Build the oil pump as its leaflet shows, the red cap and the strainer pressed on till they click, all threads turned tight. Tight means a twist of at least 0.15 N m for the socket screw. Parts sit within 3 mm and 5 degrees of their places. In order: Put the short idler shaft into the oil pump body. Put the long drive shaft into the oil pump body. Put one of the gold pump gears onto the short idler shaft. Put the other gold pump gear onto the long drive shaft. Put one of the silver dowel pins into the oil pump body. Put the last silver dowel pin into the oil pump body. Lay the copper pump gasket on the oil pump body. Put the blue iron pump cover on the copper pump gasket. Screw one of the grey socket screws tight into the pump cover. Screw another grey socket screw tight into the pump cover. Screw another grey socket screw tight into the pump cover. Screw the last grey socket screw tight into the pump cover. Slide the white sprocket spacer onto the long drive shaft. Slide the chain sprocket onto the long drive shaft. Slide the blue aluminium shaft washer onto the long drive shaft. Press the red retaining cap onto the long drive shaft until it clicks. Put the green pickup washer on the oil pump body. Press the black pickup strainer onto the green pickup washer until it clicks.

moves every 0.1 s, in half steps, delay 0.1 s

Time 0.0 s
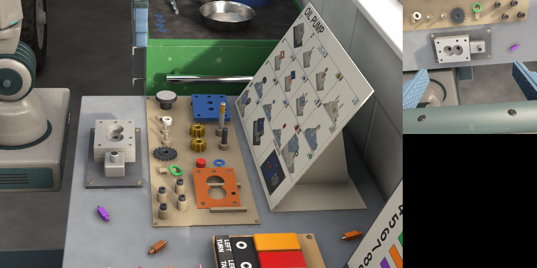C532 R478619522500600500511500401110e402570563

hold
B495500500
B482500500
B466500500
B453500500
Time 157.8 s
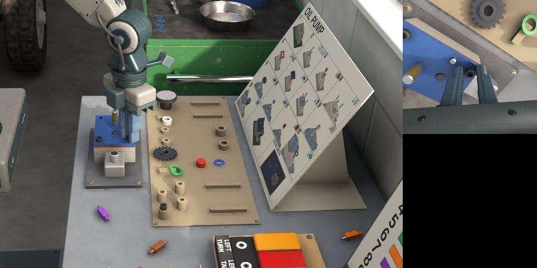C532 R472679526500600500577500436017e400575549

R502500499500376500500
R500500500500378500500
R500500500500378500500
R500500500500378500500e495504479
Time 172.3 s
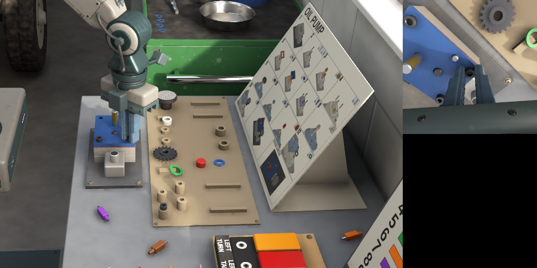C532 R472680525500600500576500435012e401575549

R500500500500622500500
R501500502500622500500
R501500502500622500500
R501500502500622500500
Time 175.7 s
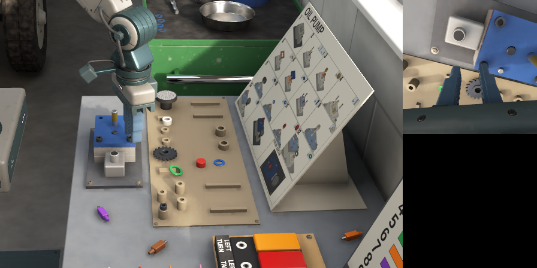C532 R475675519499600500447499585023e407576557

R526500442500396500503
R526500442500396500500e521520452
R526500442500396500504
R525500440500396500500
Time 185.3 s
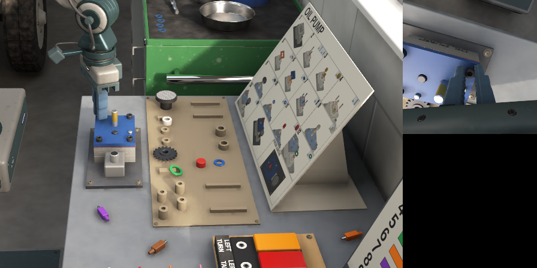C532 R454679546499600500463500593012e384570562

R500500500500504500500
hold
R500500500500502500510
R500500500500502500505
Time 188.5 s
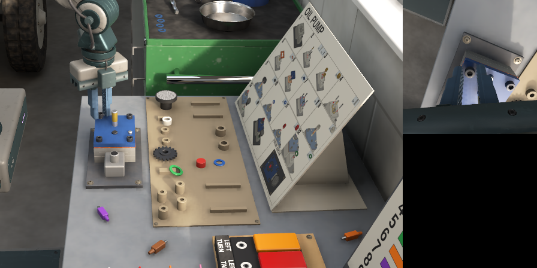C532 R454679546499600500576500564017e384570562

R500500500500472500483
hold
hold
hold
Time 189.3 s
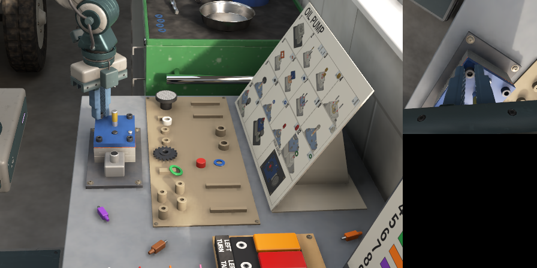C532 R454679546499600500578500563012e384571562

R500500500500622500500
R500500500500622500500
R500500500498622501500
R500500500498622501500
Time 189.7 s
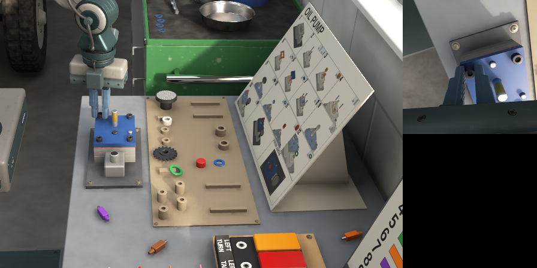C532 R454679546500600501598501479012e384570562

R500500500500622500500
R500500500500622500500
R500500500500622500500
R500500500500624500500
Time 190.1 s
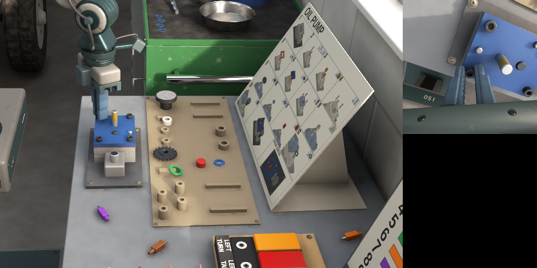C532 R454679546499600500545500411012e384570563

R500500500500624500500
R500500500500622500500
R500500500500622500500
R500500500500622500500
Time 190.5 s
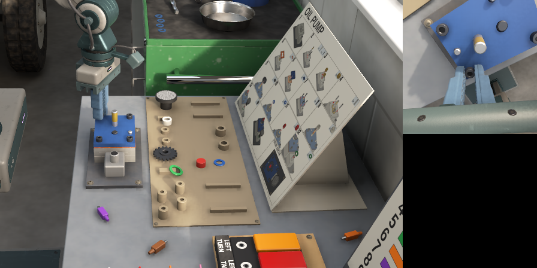C532 R454679546499600500458500409012e384570563

R500500500500622500500
R500500500498622501500
R500500500498622501500
R500500500500624500500
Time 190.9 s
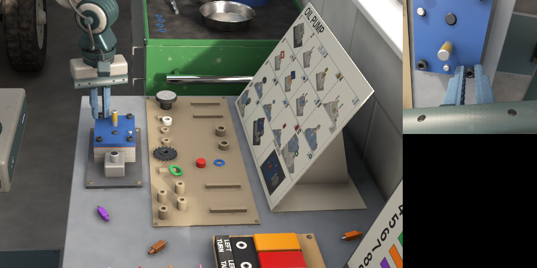C532 R454679546499600500403499476012e384570563

R500500500500624500500
R500500500500622500500
R500500500500622500500
R500500500500622500500
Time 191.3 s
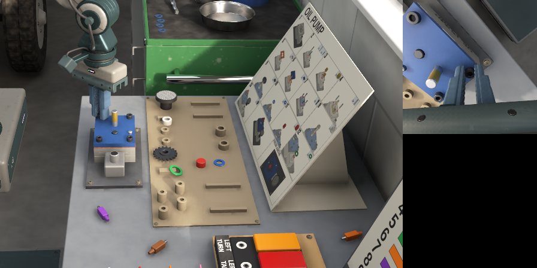C532 R454679546499600500421499561012e384571563

R500500500500614500500
R500500500500572500500
R500500500500528500500
hold
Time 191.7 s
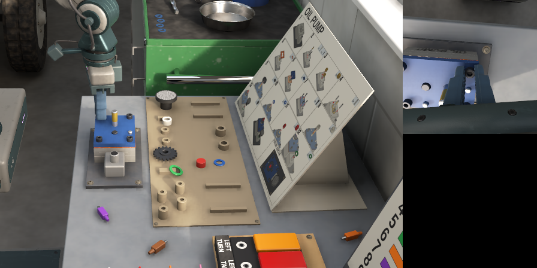C532 R454679546499600500474500597012e384571563

hold
R500500500500500500510
R500500500500500500505
hold
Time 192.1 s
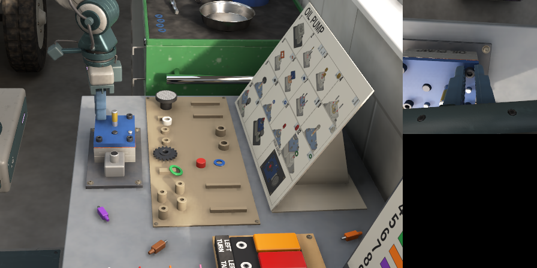C532 R454679546499600500475500597020e384571563

hold
R500500500500492500500
R500500500500450500500
R500500500500404500500
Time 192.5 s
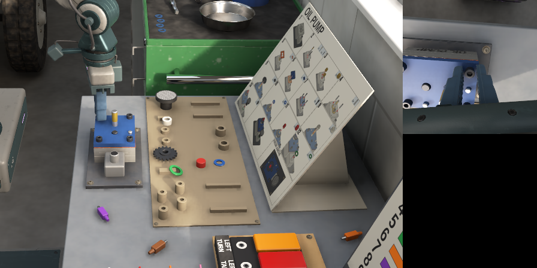C532 R454679546499600500469500595017e384571563

R500500500500382500500
R500500500500378500500
R500498500500378500500
R500498500500378500500
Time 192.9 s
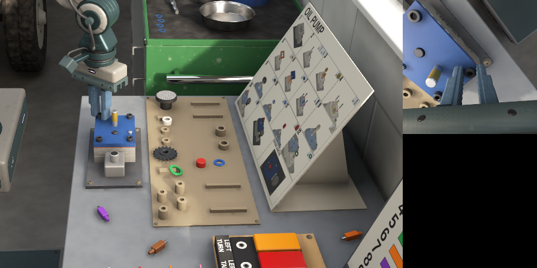C532 R454679546499600500408499540017e384571563

R500500500500378500500
R500502500500378500500
R500500500500378500500
R499500498500378500500
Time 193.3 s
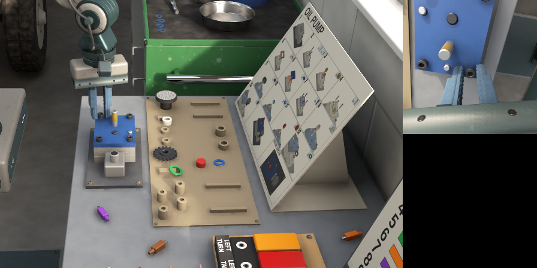C532 R454679546500600500412499453017e384570563

R497500499500378500500
R500500500501378502500
R500498500500376500500
R500500500500376500500
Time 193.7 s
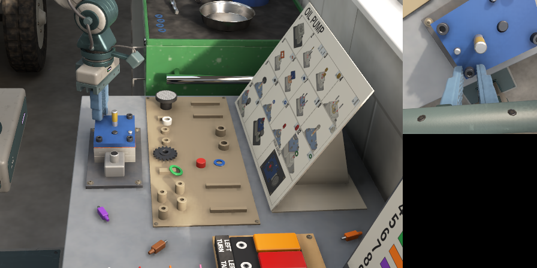C532 R454679546500600500481500402017e384570563

R498500501500378500500
R500500500500378500500
R502500499500378500500
R500500500500378500500
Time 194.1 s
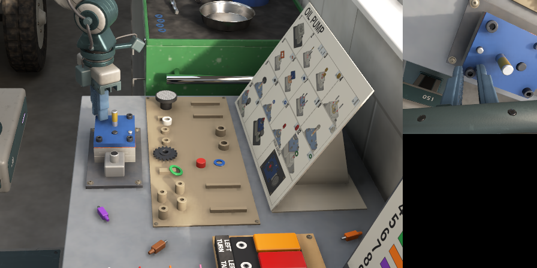C532 R454679546500600500565500424017e384570563

R500500500500378500500
R500500500500378500500
R499500498500378500500
R499500498500378500500
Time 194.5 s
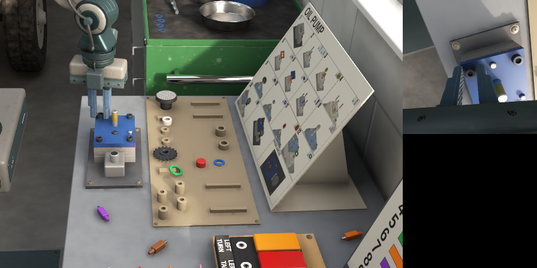C532 R454679546499600500600501503017e384570563

R500500500500378500500
R500500500500386500500
R500500500500426500500
R500500500500472500483
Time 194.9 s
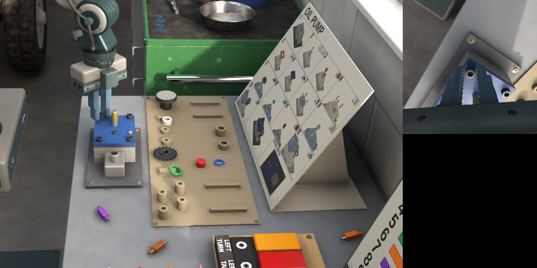C532 R454679546499600500565501576017e384571563

hold
hold
hold
R500500500500508500500
R500500500500550500500
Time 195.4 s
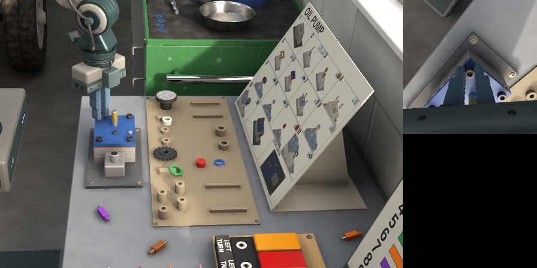C532 R454679546499600500561500579012e384571563

R499500498500594500500
R499500498500618500500
R500500500500622500500
R500500500498622501500
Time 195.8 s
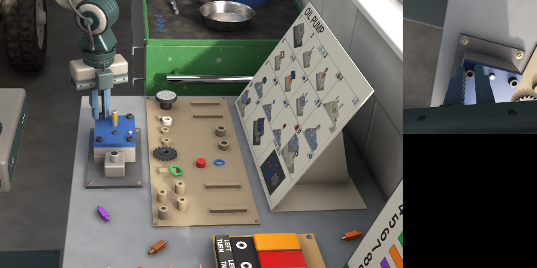C532 R454679546499600501594500534012e384571563

R500500500498622501500
R500500500500622500500
R500500500500622500500
R500500500500622500500
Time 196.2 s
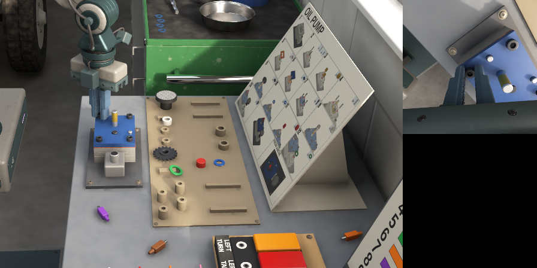C532 R454679546499600500585501448012e384570563

R500500500500622500500
R500500500500624500500
R500500500500624500500
R500500500500622500500
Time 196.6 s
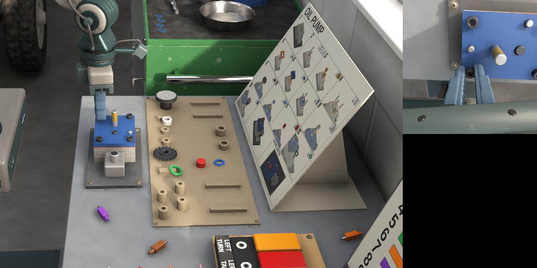C532 R454679546500600500512500401012e384570563

R500500500500622500500
R500500500500622500500
R500500500500622500500
R500500500500622500500
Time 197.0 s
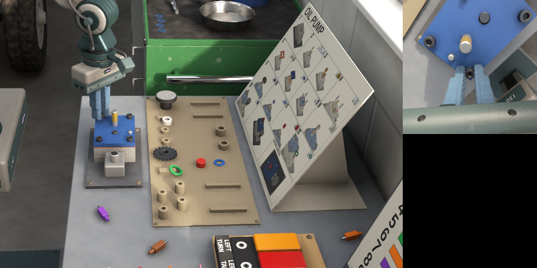C532 R454679546500600500430500428012e384570563

R500500500500622500500
R500500500500622500500
R500500500500624500500
R500500500500624500500
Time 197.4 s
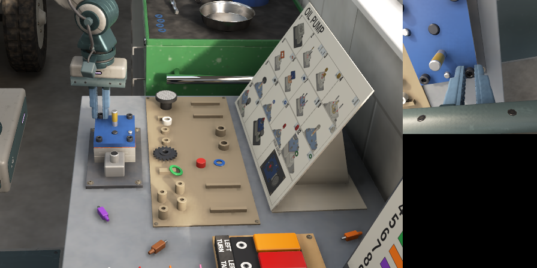C532 R454679546500600500400500509012e384570563

R500500500500622500500
R500500500500622500500
R500500500500614500500
R500500500500572500500
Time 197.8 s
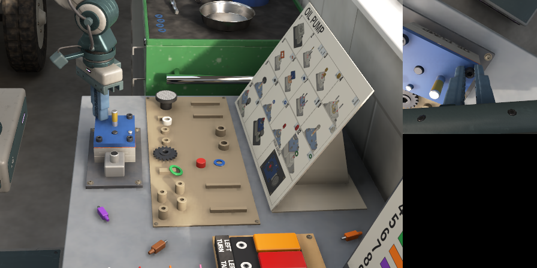C532 R454679546500600500445500584012e384570563

R500500500500528500500
hold
hold
R500500500500500500510
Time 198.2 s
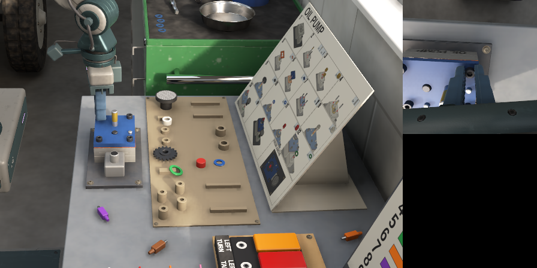C532 R454680546500600500475500597012e384570563

R500500500500500500505
hold
hold
R500500500500492500500
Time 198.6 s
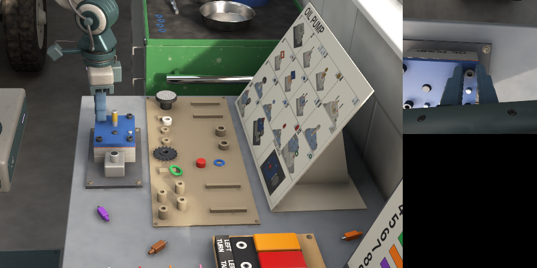C532 R454680546500600500475500597017e384571563

R500500500500450500500
R500500500500404500500
R500500500500382500500
R500500500500378500500
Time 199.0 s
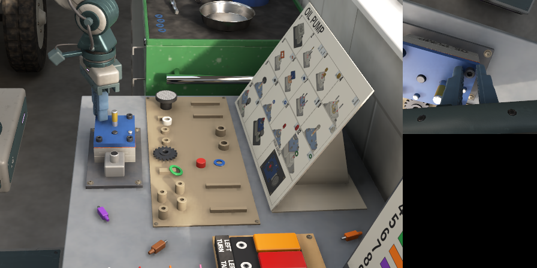C532 R454680546500600500443500582017e384571563

R500498500500378500500
R500498500500378500500
R500500500500378500500
R500500500500378500500
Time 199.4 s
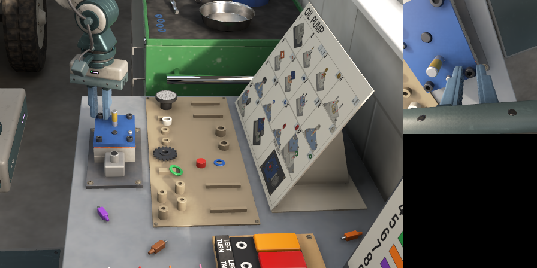C532 R454679546500600500400500508017e384570563

R500500500500378500500
R500500500500378500500
R500500500500376500500
R499500498500376500500
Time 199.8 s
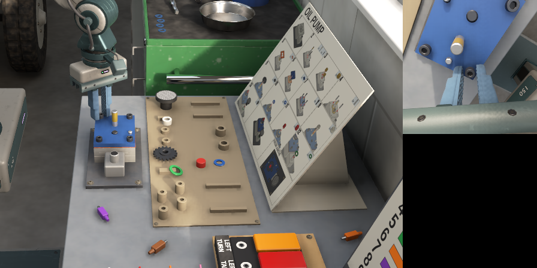C532 R454679546500600500432500427017e384570563

R499500498498378501500
R500500500498378501500
R500500500500378500500
R500500500500378500500
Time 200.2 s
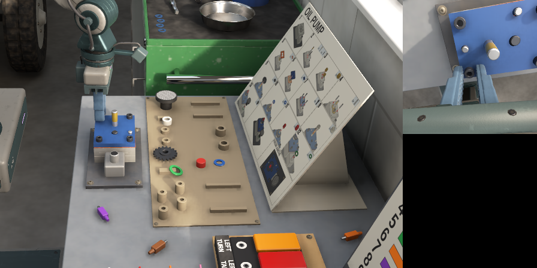C532 R454679546500600500515500401017e384570563

R500500500500378500500
R500500500500378500500
R500500500500378500500
R500500500500378500500
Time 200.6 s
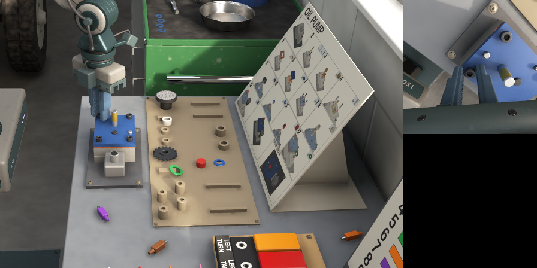C532 R454679546500600500586500449017e384570563

R500500500500378500500
R499500498500376500500
R500500500500376500500
R500500500500386500500
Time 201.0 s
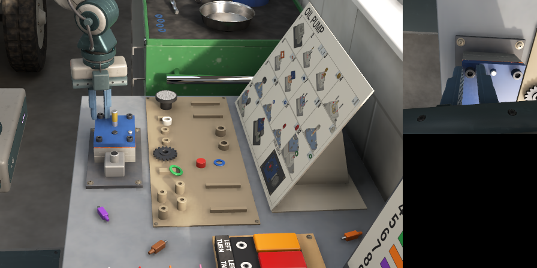C532 R454679546499600500593500536017e384571563

R500500500500428500500
R500500500500472500483
hold
hold
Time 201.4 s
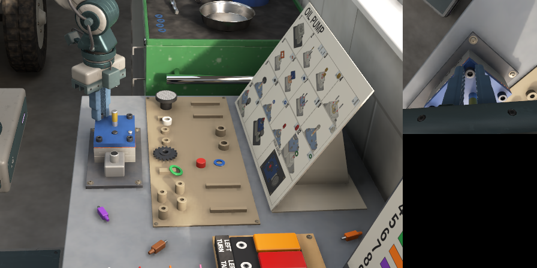C532 R454680546499600500561500580012e384571563

hold
R499500498500510500500
R499500498500550500500
R500500500500594500500
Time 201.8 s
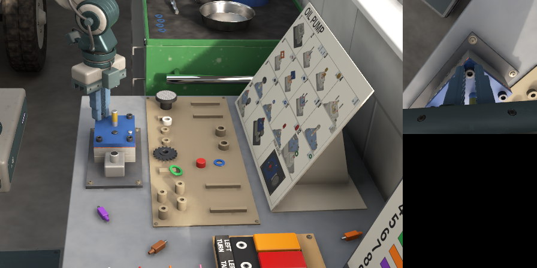C532 R454680546499600500566500575012e384571563

R500500500500618500500
R500500500500622500500
R500500500500622500500
R500500500500622500500
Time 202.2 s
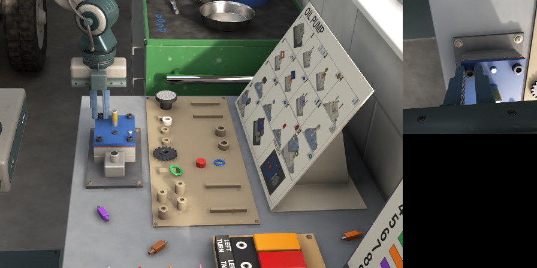C532 R454680546500600500600500501012e384571563

R500500500500624500500
R500500500500624500500
R500500500500622500500
R500500500500622500500
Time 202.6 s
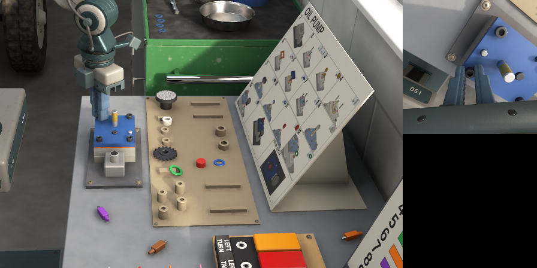C532 R454680546500600500563500422012e384570563

R500500500500622500500
R500500500500622500500
R500500500500622500500
R500500500500622500500
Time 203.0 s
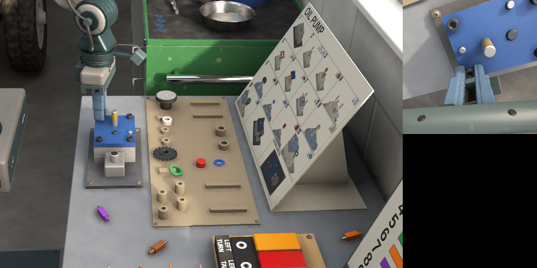C532 R454680546500600500479500402012e384570563

R500500500500622500500
R500500500500624500500
R500500500500624500500
R500500500500622500500
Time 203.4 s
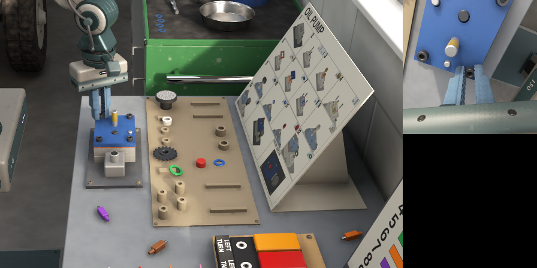C532 R454680546500600500410500456012e384570563

R500500500500622500500
R499500498500622500500
R499500498500622500500
R499500498500622500500
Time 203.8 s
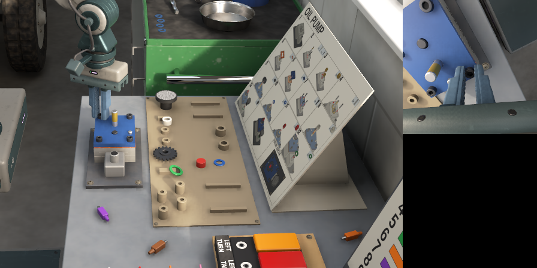C532 R454680546499600500409500542012e384571563

R499500498500622500500
R499500498500614500500
R499500498500574500500
hold
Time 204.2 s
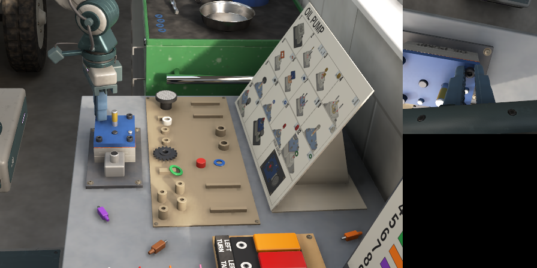C532 R454680546499600500470500595012e385571563

R499500498500504500500
hold
R499500498500500500510
R499500498500500500505
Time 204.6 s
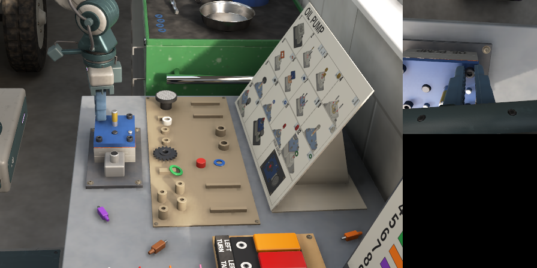C532 R454680546499600500475500597014e385571563

R500500500500490500500
R501500502500448500500
R501500502500404500500
R500500500500384500500
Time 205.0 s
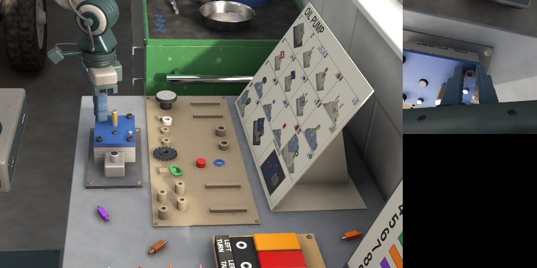C532 R454680546499600500452500588017e385571563

R500500500500380500500
R500498500500378500500
R500498500500376500500
R500500500500376500500
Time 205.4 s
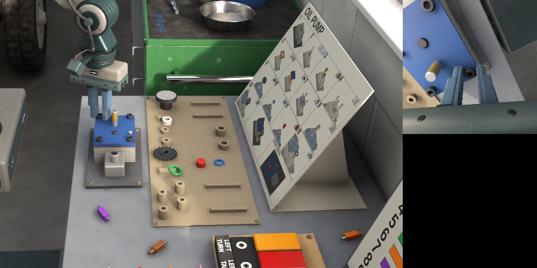C532 R454680546500600500402500519017e384571563

R500500500500378500500
R500500500500378500500
R498500501500378500500
R500500500500378500500
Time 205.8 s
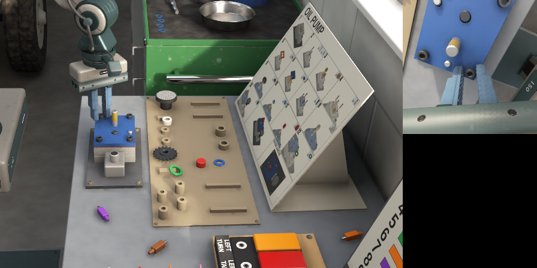C532 R454680546500600500424500435017e384570563

R500500500500378500500
R500500500500378500500
R500500500498378501500
R500500500498376501500
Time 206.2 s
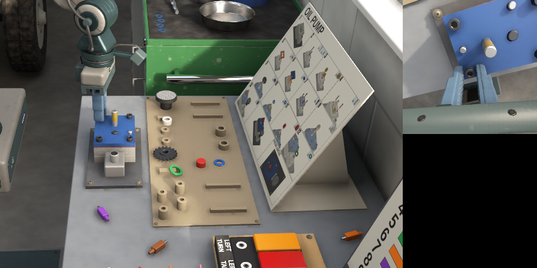C532 R454680546500600500503500400017e384570563

R500500500500376500500
R499500498500378500500
R499500498500378500500
R500500500500378500500
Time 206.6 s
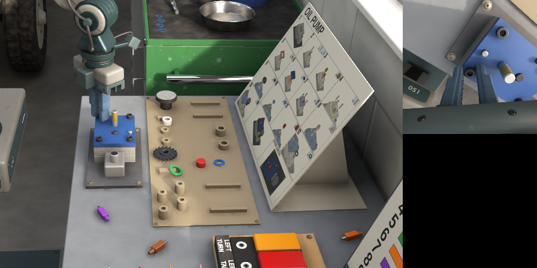C532 R454680546500600500580500440017e384570563

R500500500500378500500
R500500500500378500500
R500500500500378500500
R500500500500378500500
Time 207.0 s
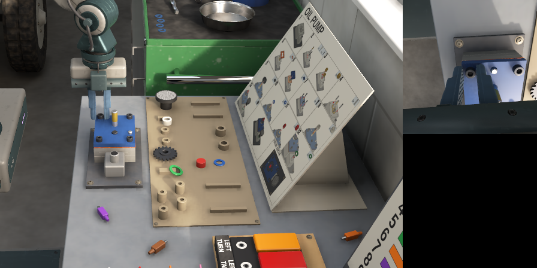C532 R454680546499600500597500525017e384571563

R500500500500386500500
R500500500500426500500
R500500500500472500483
hold
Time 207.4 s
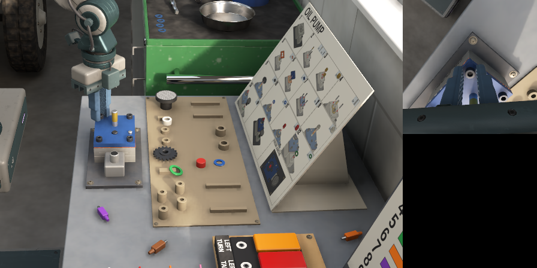C532 R454680546499600500561500579013e385571563

hold
hold
R499500498500508500500
R499500498500550500500
R499500498500596500500
